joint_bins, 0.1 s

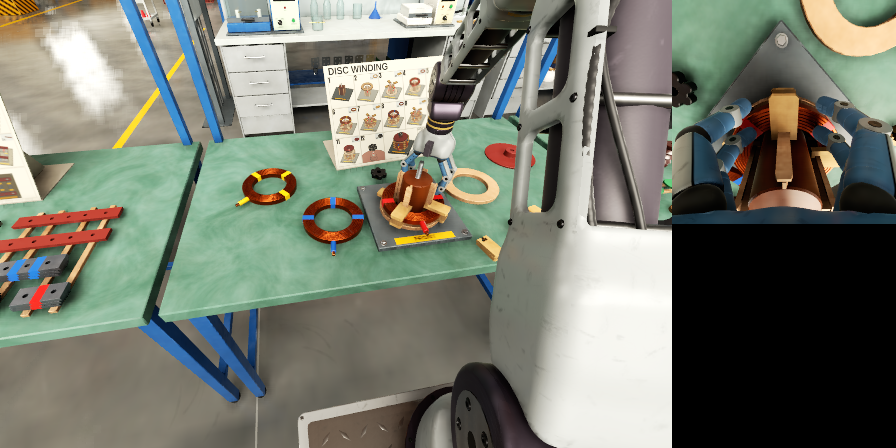R joints 16 37 97 -1 47 119, 847 -163 917, 0 -1 -100, -71 -71 1, 68, tips 18 -42 146, 18 42 146, -18 42 146, -18 -41 146. Torso joints 402. Base. Camera 294 176 1374, 68 -12 -72, -17 -99 0

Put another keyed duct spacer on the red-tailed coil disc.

130 127 122 128 135 126 140 128 126 128 128 130 128 128 131 128 128 125 128 128 128 128 128
